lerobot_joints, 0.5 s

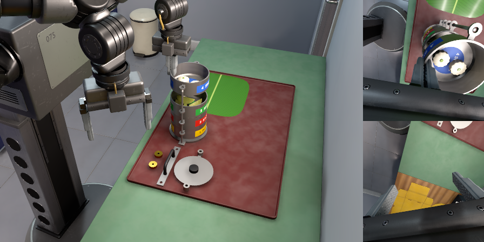R joints 147 30 -125 117 -66 41 -139, 441 -240 361, 0 0 -100, 76 65 0, 110. L joints 127 28 -109 139 -64 20 116, 367 181 242, 0 -1 -100, 100 10 0, 3. Torso joints 740. Base. Camera 789 -718 867, -30 70 -64, 92 40 1
{"right_j1.pos": 146.6, "right_j2.pos": 30.2, "right_j3.pos": -124.9, "right_j4.pos": 117.4, "right_j5.pos": -66.1, "right_j6.pos": 40.7, "right_j7.pos": -139.5, "right_grip.pos": 100, "left_j1.pos": 126.8, "left_j2.pos": 27.9, "left_j3.pos": -109.3, "left_j4.pos": 139.1, "left_j5.pos": -64.2, "left_j6.pos": 20.0, "left_j7.pos": 116.0, "left_grip.pos": 3, "t1.pos": 739.7, "forward.pos": 0.0, "left.pos": 0.0, "turn_left.pos": 0.0}

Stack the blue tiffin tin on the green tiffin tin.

{"right_j1.pos": 146.6, "right_j2.pos": 30.1, "right_j3.pos": -124.9, "right_j4.pos": 117.3, "right_j5.pos": -66.2, "right_j6.pos": 40.7, "right_j7.pos": -139.5, "right_grip.pos": 100, "left_j1.pos": 125.6, "left_j2.pos": 27.3, "left_j3.pos": -110.9, "left_j4.pos": 139.3, "left_j5.pos": -63.3, "left_j6.pos": 17.6, "left_j7.pos": 115.9, "left_grip.pos": 0, "t1.pos": 739.5, "forward.pos": 0.0, "left.pos": 0.0, "turn_left.pos": 0.0}
